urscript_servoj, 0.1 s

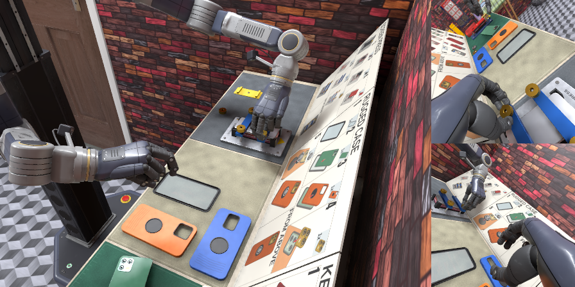R joints 55 -6 -33 117 57 -77 -61, 437 -140 142, 39 35 -85, 63 57 53, 37, tips 15 20 125, 24 73 125, 6 73 125, -10 40 66, -21 39 59. L joints 31 63 -68 47 93 -84 -89, 560 171 68, 0 0 -100, 13 99 -1, 17, tips 15 -30 124, 23 -63 125, 5 -63 125, -10 -43 56, -22 -42 51. Torso joints 608. Base. Camera 755 -508 635, -34 67 -66, 91 42 -3
servoj([0.9662, -0.1121, -0.5701, 2.0346, 0.9998, -1.3428, -1.0644]) # right
rq_move(156) # right
set_thumb([0.015, 0.020, 0.125]) # right
set_index([0.024, 0.073, 0.125]) # right
set_middle([0.006, 0.073, 0.125]) # right
set_ring([-0.010, 0.040, 0.066]) # right
set_little([-0.021, 0.039, 0.059]) # right
servoj([0.5359, 1.0944, -1.1791, 0.8207, 1.6185, -1.4707, -1.5454]) # left
rq_move(209) # left
set_thumb([0.015, -0.030, 0.124]) # left
set_index([0.023, -0.063, 0.125]) # left
set_middle([0.005, -0.063, 0.125]) # left
set_ring([-0.010, -0.043, 0.056]) # left
set_little([-0.022, -0.042, 0.051]) # left
set_torso([0.608])
set_base([0.000, 0.000, 0.0000])

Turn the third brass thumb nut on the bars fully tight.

servoj([0.9667, -0.1137, -0.5693, 2.0350, 1.0003, -1.3434, -1.0663]) # right
set_ring([-0.010, 0.041, 0.066]) # right
servoj([0.5827, 1.0710, -1.1951, 0.8992, 1.5969, -1.4092, -1.4324]) # left
rq_move(249) # left
set_thumb([0.015, -0.046, 0.119]) # left
set_index([0.022, -0.055, 0.123]) # left
set_middle([0.005, -0.055, 0.121]) # left
set_ring([-0.010, -0.042, 0.056]) # left
set_little([-0.021, -0.041, 0.051]) # left
set_base([0.000, 0.000, -0.0005])
